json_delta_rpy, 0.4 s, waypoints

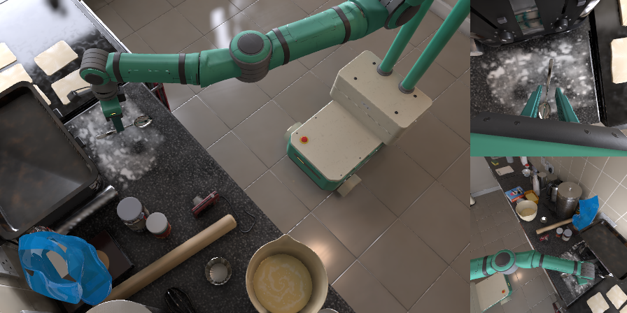R 813 -355 50, 8 -3 -100, -35 -94 0, 35. Camera 920 332 1108, -27 -31 -91, -76 66 0

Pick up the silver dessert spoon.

{"arm": {"position": {"x": 3.6, "y": 2.4, "z": -34.7}, "rotation": {"roll": 0.2, "pitch": 0.9, "yaw": 1.1}, "grip": 0.23}}
